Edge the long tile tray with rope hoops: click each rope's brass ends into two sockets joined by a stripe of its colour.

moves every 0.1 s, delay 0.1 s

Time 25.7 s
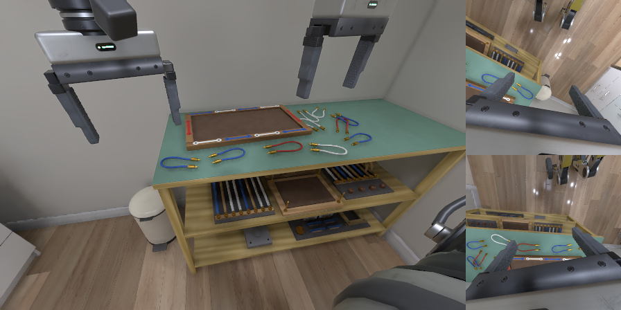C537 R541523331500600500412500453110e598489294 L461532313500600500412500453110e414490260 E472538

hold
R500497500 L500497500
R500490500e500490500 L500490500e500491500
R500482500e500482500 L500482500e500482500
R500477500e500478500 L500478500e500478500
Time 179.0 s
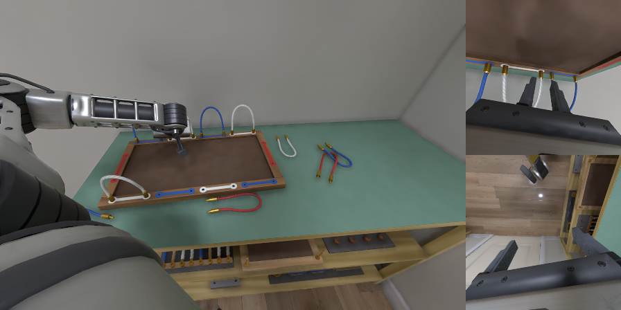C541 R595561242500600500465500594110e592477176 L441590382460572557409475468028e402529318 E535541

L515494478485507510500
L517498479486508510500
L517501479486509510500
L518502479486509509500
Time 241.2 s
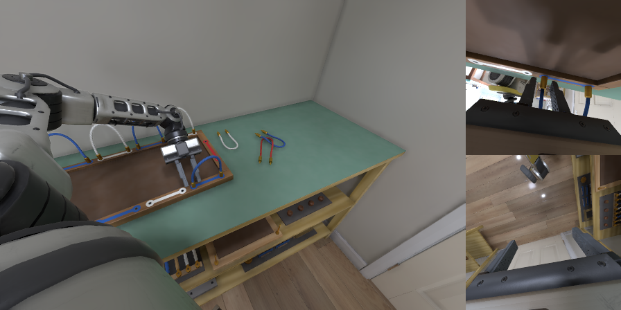C541 R595561242500600500465500594110e592477176 L468601337534568435588500547028e408530324 E535541

L493487514503500501500
L491485517506500503500
L490486518509500505500
L491488518513500507500
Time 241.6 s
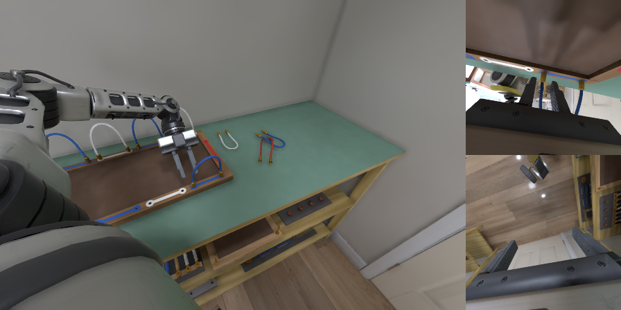C541 R595561242500600500465500594110e592477176 L464595344532573440588500547028e407529322 E535541

L491489517516500508500
L491490517517500508500
L491490518517500509500
L494492519517501509500
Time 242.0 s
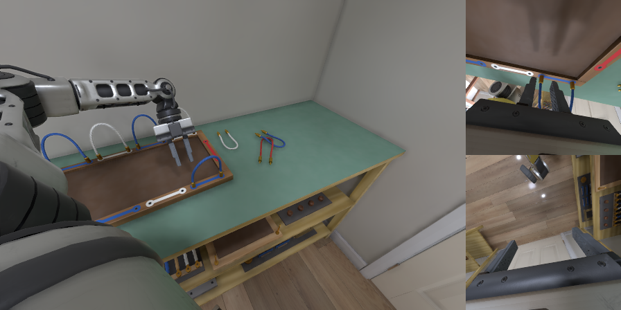C541 R595561242500600500465500594110e592477176 L460591351523588459588499547028e403528319 E535541

L499493521517501509500
L506497525517500509500
L514500529517500508500e514490511
L520502533517501508500
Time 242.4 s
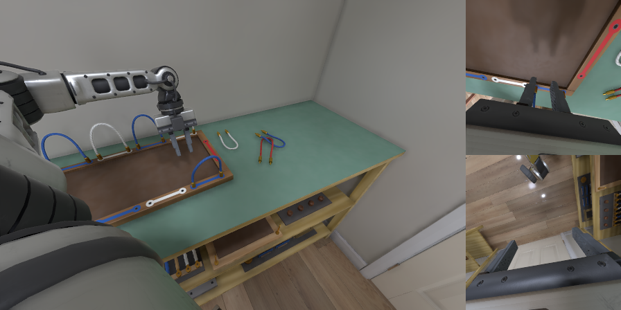C541 R595561242500600500465500594110e592477176 L461588361510598483589499546028e406525321 E535541

L524503535517501509500
L525505536517500509500
L525505536518500509500
L525505536518500509500
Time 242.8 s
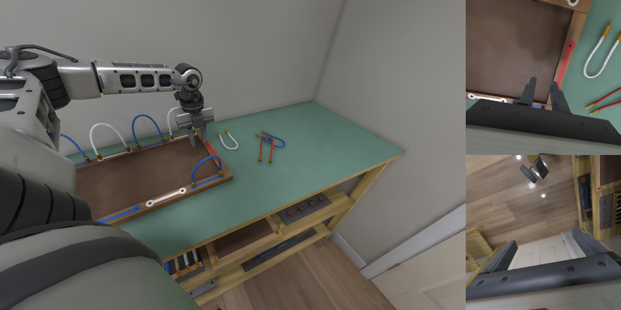C541 R595561242500600500465500594110e592477176 L471590377497600508589499545028e418521330 E535541

L526505536517501508500e536494516
L526505536517501508500e539496515
L525505537518500509500e542497513
L525506537518500509500
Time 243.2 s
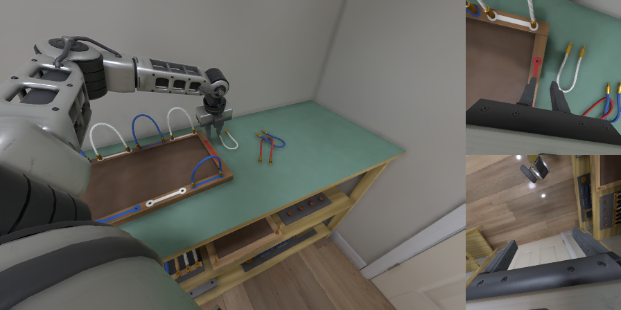C541 R595561242500600500465500594110e592477176 L481592390486594530590499544028e431520335 E535541

L524505536517500509500
L522504532515500508500
L519504527513501507500
L514503519510501505500
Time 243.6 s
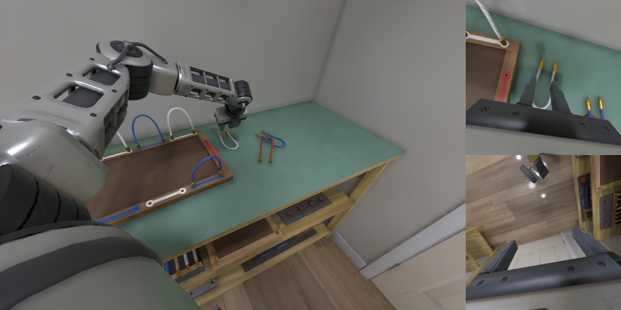C541 R595561242500600500465500594110e592477176 L493594407474580554590500544028e454523339 E535541

L508502512507500503500
L503501506
hold
hold
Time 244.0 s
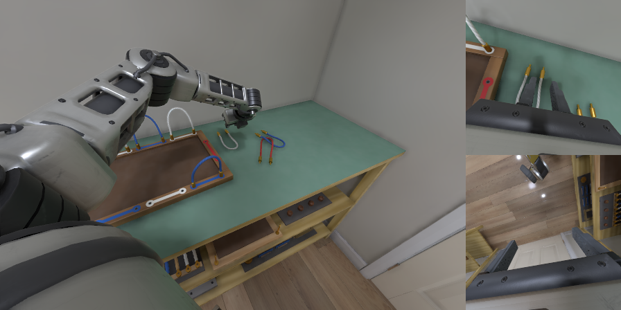C541 R595561242500600500465500594110e592477176 L496594412471574560590500544028e458525339 E535541

hold
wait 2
L499500500
hold
hold
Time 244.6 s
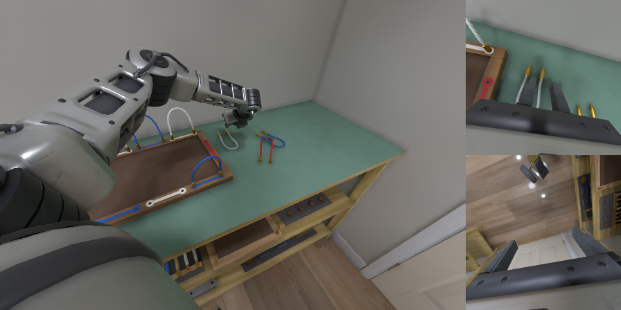C541 R595561242500600500465500594110e592477176 L496594412471574560590500544028e458525340 E535541

hold
L498506504
L496513509
L493522513500501500500
L491527516
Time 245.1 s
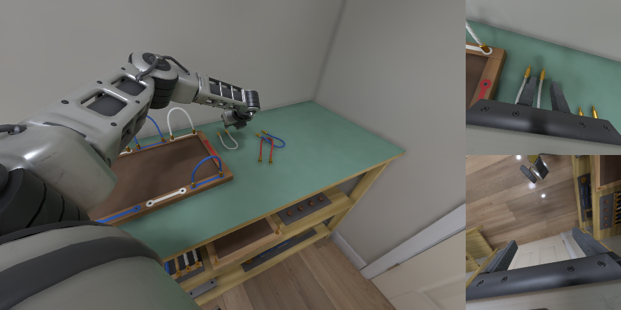C541 R595561242500600500465500594110e592477176 L495598414471574560590500543028e460529340 E535541

L492526514500501500500
L495521510500501500500
L498513505
L499507502
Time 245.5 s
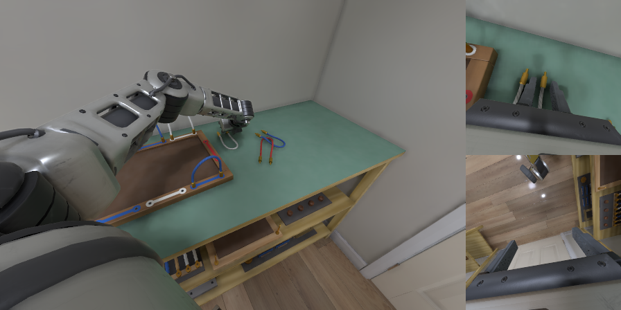C541 R595561242500600500465500594110e592477176 L491608419472574560591500542028e463536339 E535541

L500503501
hold
hold
L500500500500500500472
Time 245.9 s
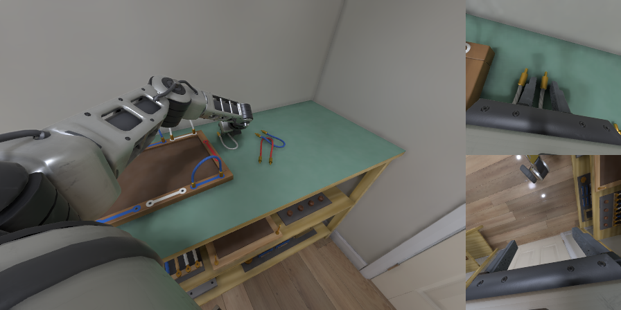C541 R595561242500600500465500594110e592477176 L491610420472574561591500542028e463537339 E535541

hold
hold
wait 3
L500497500
L500494500
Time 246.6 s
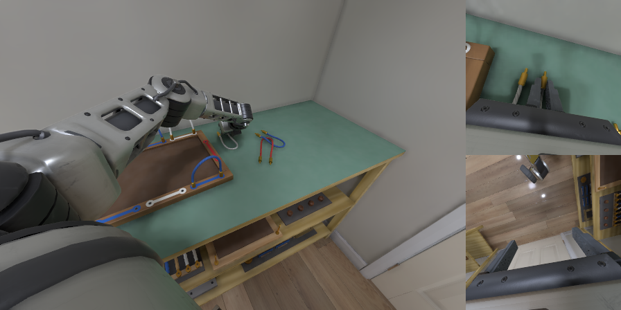C541 R595561242500600500465500594110e592477176 L491610420472574561591500542011e463536339 E535541

L500488500
L500482499499500500500
L500475498496501499500
L499468497494501498500
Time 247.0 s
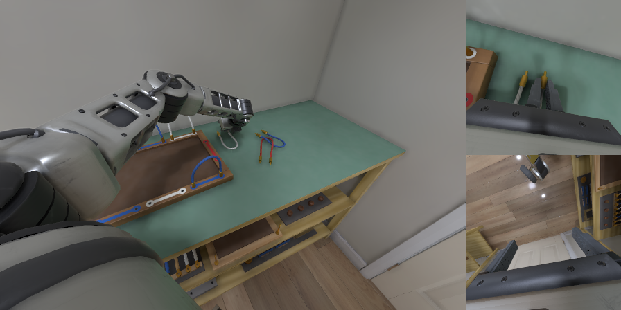C541 R595561242500600500465500594110e592477176 L491603419472575560591500542011e460531339 E535541

L498461495492502498500
L498456494489503497500
L498452492486503496500e489475498
L497450490484504496500e493475497
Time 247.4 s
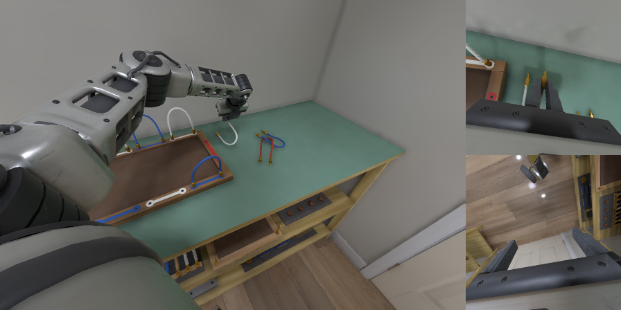C541 R595561242500600500465500594110e592477176 L491586417477584550592502538011e454521339 E535541

L495451488483504495500
L493455485483504494500
L491461480483504494500
L488466475482504494500
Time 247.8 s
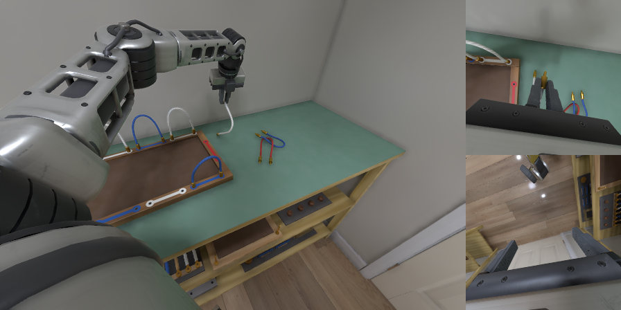C541 R595561242500600500465500594110e592477176 L488566411487595528595503532011e451513338 E535541

L483473470482503494500
L480480465483502494500
L477486461483501495500
L476491459483501495500
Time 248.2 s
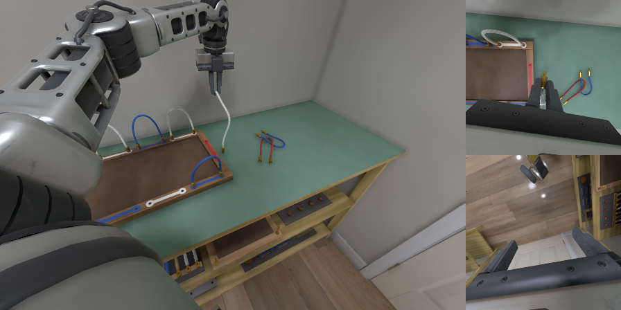C541 R595561242500600500465500594110e592477176 L481555397497600504596502527011e441510336 E535541

L477494461485500495500
L479496466487500496500
L483497473490500497500
L488498479492500497500
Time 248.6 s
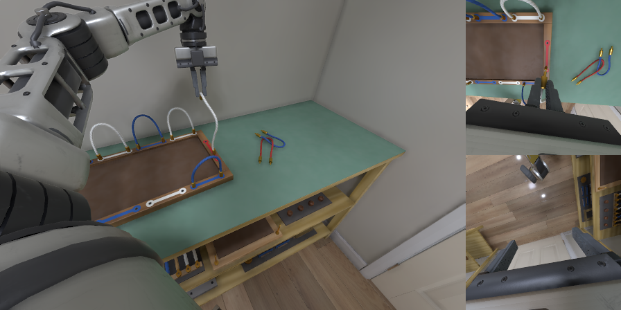C541 R595561242500600500465500594110e592477176 L471552382504599483597501526011e428512333 E535541

L492498485494500498500
L495499491496500499500
L498500496
hold
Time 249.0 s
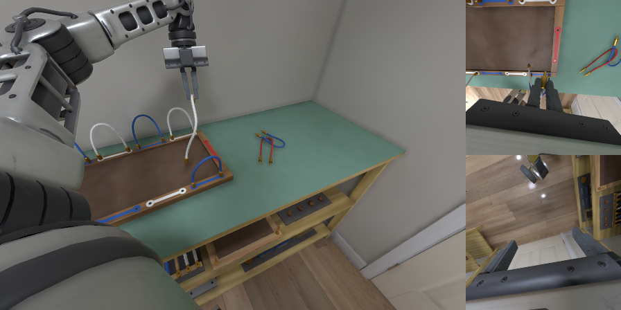C541 R595561242500600500465500594110e592477176 L468551376507597476597500526011e424513332 E535541

L500500500
hold
hold
B500500504
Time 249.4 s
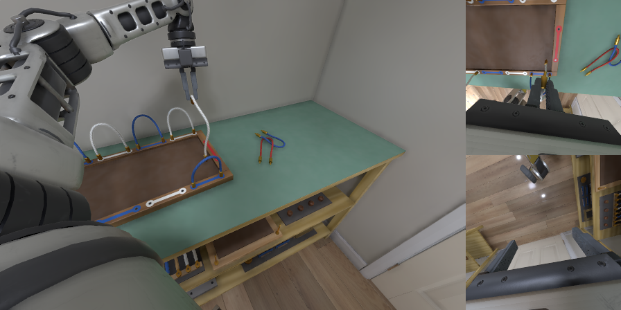C541 R595561242500600500465500594110e592477176 L468551376507597476597500526011e424513331 E535541

B500500517
B500500535
R499500501 L498500500 B500500550
B500500557
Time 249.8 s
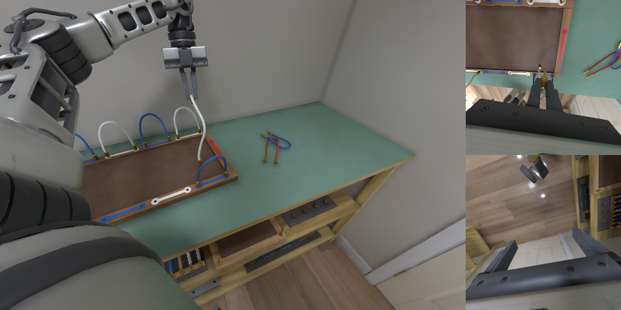C541 R595561242500600500465500594110e593477178 L468551376506597476597500526011e422513330 E535541

L499500500 B500500555
B500500545
B500500528
hold
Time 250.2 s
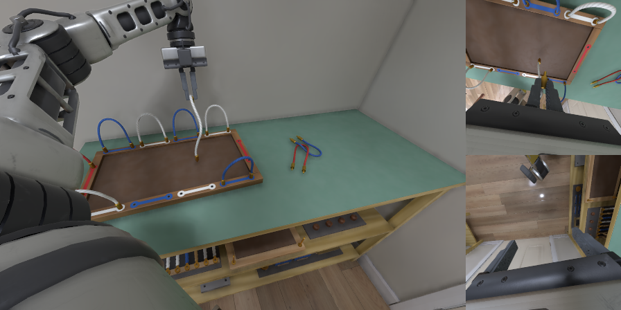C541 R595561242500600500465500594110e593477177 L468551376507597476597500526011e423514331 E535541

R501500499 L502500500
hold
hold
hold
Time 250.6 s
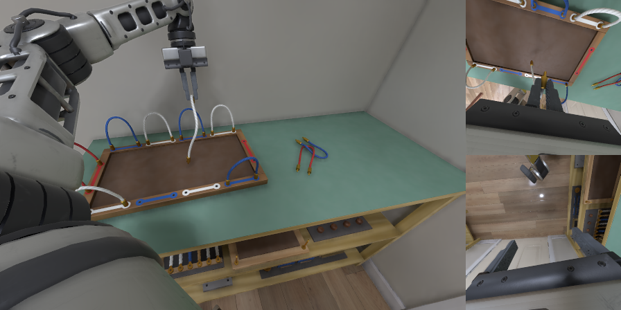C541 R595561242500600500465500594110e592477176 L468551376506597476597500526011e424513332 E535541

hold
L500503499499500500500
L500507499498500499500
L500512499496500499500
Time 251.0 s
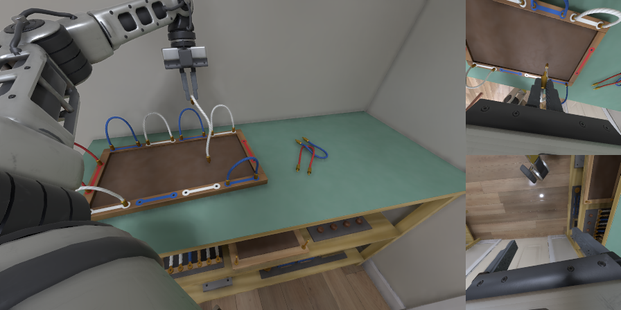C541 R595561242500600500465500594110e592477176 L468552376507597475597500526011e424514332 E535541

L500518498494500499500
L501525496492500498500
L502530495491500497500
L502534493489500497500
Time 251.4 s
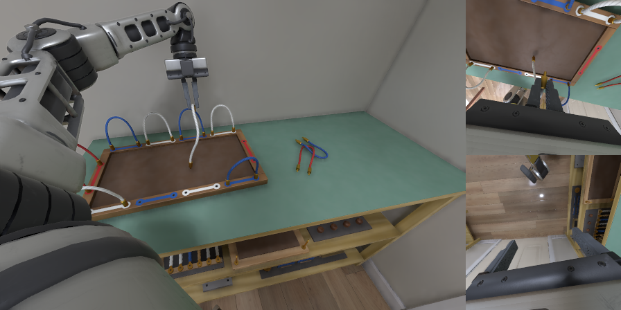C541 R595561242500600500465500594110e592477176 L468561375509593466597500526011e425518333 E535541

L504535489488500497500
L507533484488500497500
L510529479489500497500
L513526473489500497500
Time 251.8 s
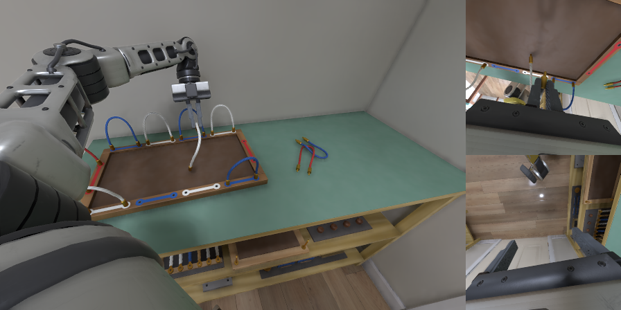C541 R595561242500600500465500594110e592477176 L471576369513586450597500526011e427525334 E535541

L515523468488500497500
L518520465489500497500
L519517463490499497500
L517516464491499497500
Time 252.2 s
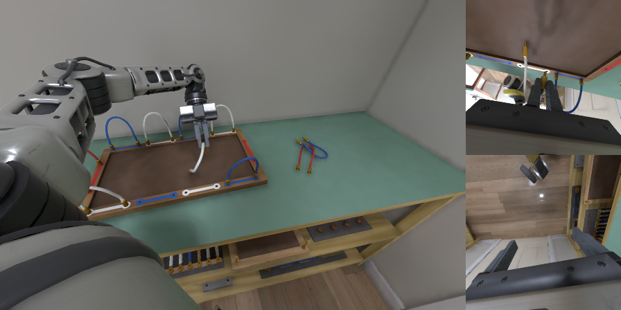C541 R595561242500600500465500594110e592477176 L478585355516576437597500526011e425530334 E535541

L515516468492500497500e499505500
L512516474494500498500
L509514479496500499500
L505511485
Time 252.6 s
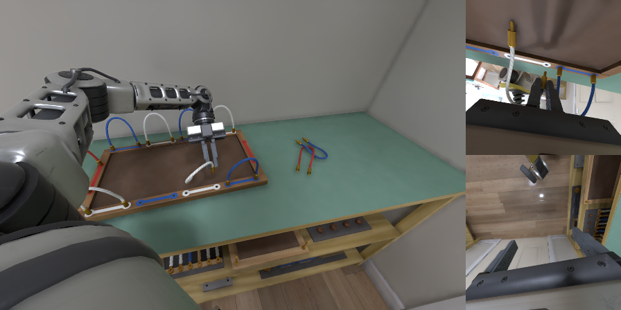C541 R595562242500600500465500594110e593477176 L484593342519568429597500526011e424533333 E535541

L503508491499500500500
L502506495
L501504497
hold
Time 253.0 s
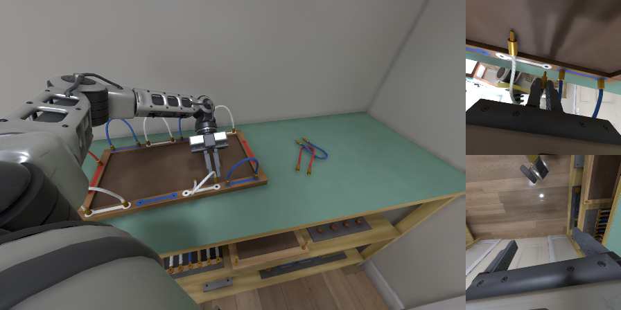C541 R595562242500600500465500594110e593477176 L485596338519567428597500526011e424534333 E535541

L500500500
L500500500
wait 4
L501500500
hold
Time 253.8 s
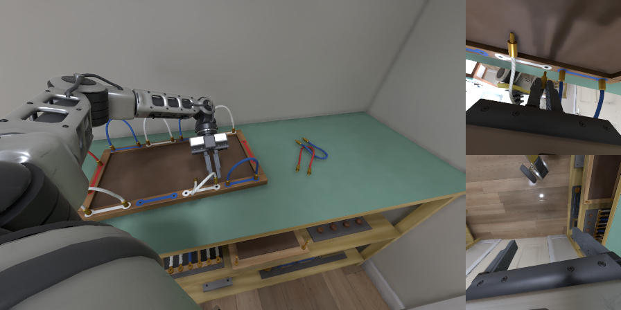C541 R595562242500600500465500594110e593477176 L485597338519567428597500526011e424534333 E535541

hold
hold
L500503500
L500507500
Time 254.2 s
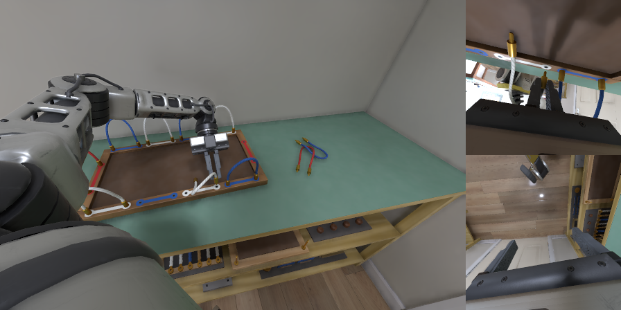C541 R595562242500600500465500594110e593477176 L486597338519567428597500526011e424534333 E535541

L500509500
L500509499
L499509499
L499508500501500500500
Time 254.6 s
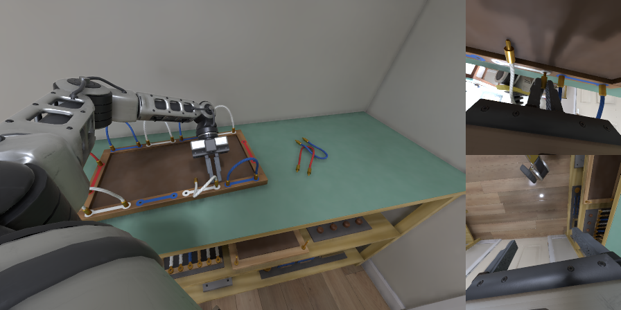C541 R595562242500600500465500594110e593477176 L486600338519566428597500526011e425536334 E535541

L499507500
hold
hold
L498510499502500502500
L498514498503500503500
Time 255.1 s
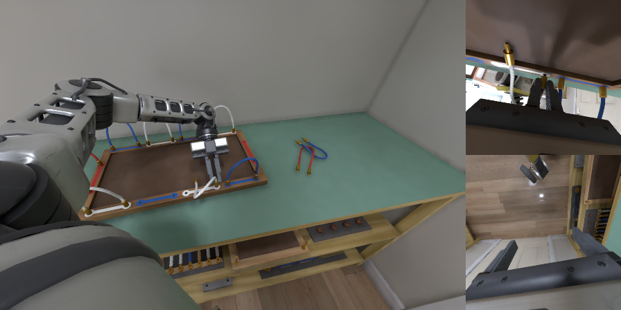C541 R595562242500600500465500594110e593477177 L486601338519567428597500526011e425536334 E535541

L497514498
hold
hold
hold
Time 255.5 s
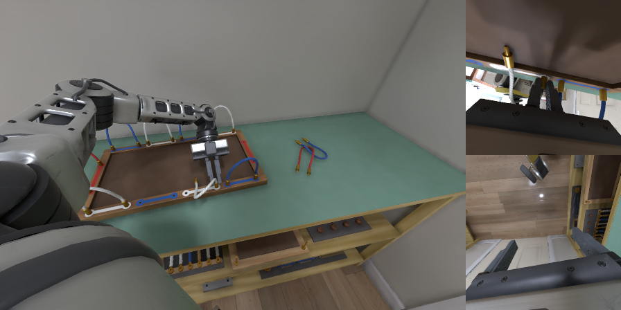C541 R595562242500600500465500594110e593477177 L486602338519568429597500526011e425536334 E535541

L499504500500500500500
L500499501498500499500
L500498501
hold
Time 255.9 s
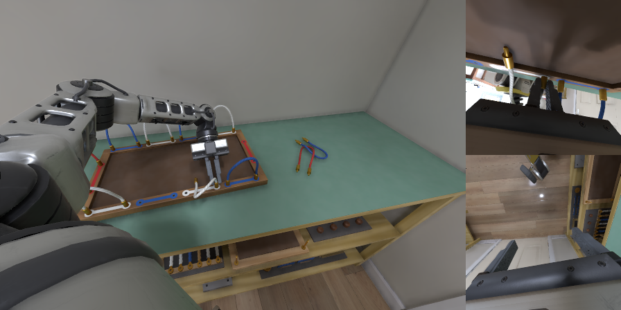C541 R595561242500600500465500594110e593477176 L486602338520566428597500526011e426536333 E535541

hold
L500499500500500500517
L500500500
hold
hold
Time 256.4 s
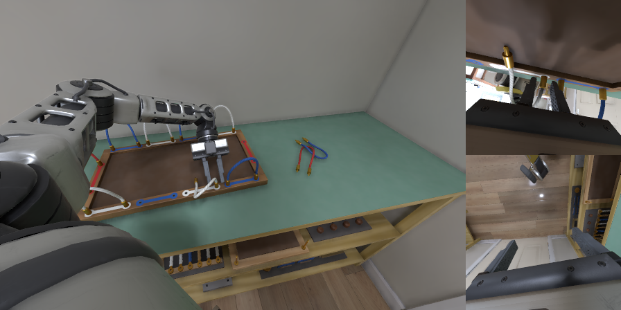C541 R595561242500600500465500594110e593477176 L486602338520566428597500526028e426536334 E535541

hold
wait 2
L499498502
L499495506
L498491510501500500500
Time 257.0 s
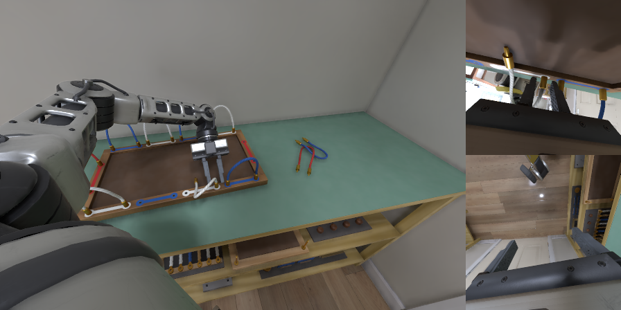C541 R595562242500600500465500594110e593477176 L485602338520566428597500526028e426536334 E535541

L496488512503500501500
L494488512506500501500
L493488511510501501500
L493491508514501502500
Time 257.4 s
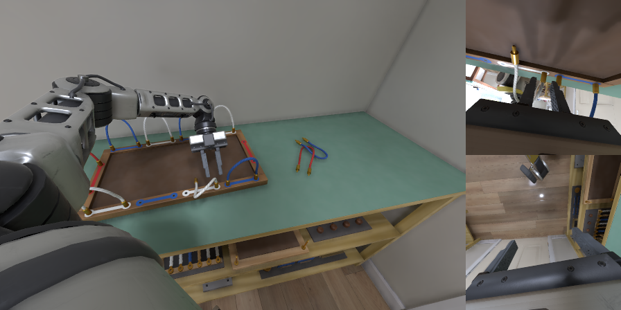C541 R595562242500600500465500594110e593477176 L483597343519571432597499526028e424533333 E535541

L493494504516502502500
L493496502518502503500
L493496502518502503500
L493495502518502503500
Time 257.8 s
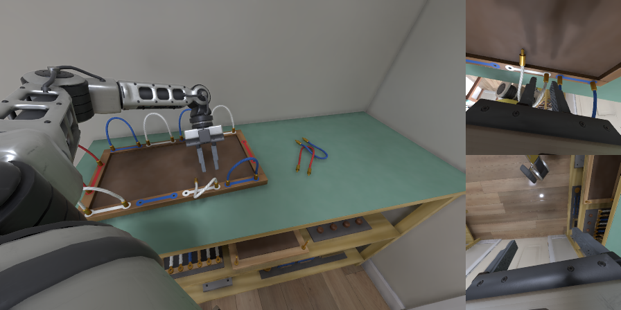C541 R595562242500600500465500594110e593477176 L480594345514586452597497523028e416529329 E535541

L492495502518502503500
L492496501518502503500
L493498500518502503500
L494499498518502503500
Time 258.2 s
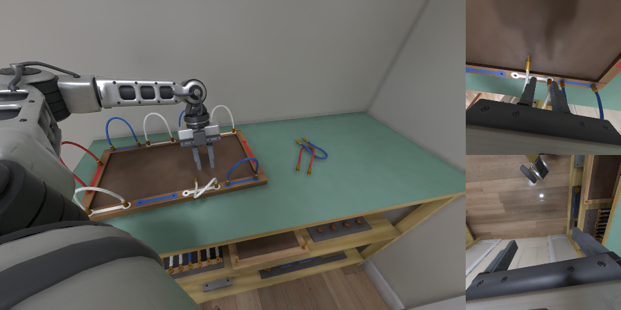C541 R595562242500600500465500594110e593477176 L477592346510596473598495519028e410528325 E535541

L494499497518502504500
L494499496518502504500
L494500496518502504500
L494501496518502504500
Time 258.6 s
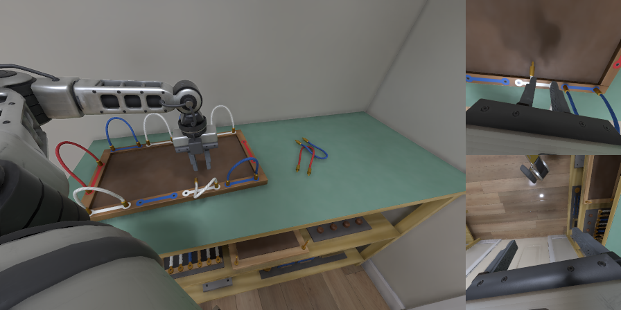C541 R595562242500600500465500594110e593477176 L475592344503600504599496514028e404528320 E535541

L494501496518502504500
L495500496516502504500
L496500497513501504500
L497500498509501503500
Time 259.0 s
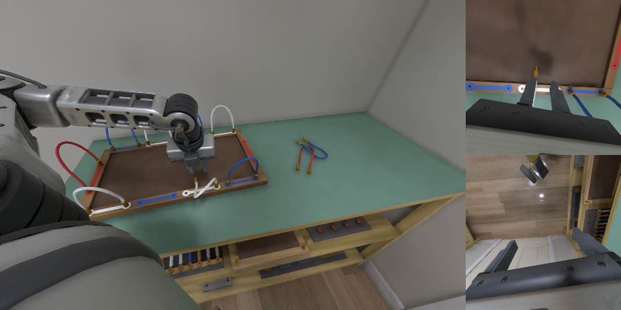C541 R595562242500600500465500594110e593477176 L472592343498596528599499511028e403529319 E535541

L498500499505501501500
hold
hold
hold
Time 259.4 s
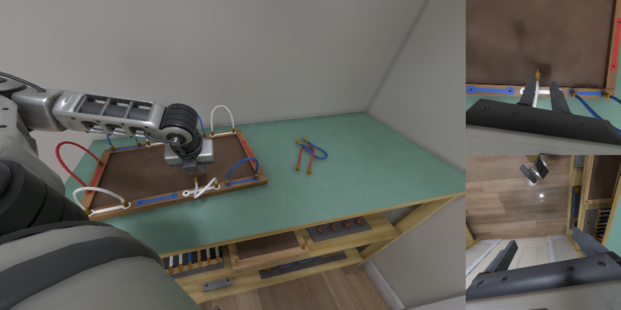C541 R595562242500600500465500594110e593477176 L472592342497594535599500510028e402529318 E535541

L499506500500497500500
L496513500500494501500
L494521500500492501500
L494525500500491500500
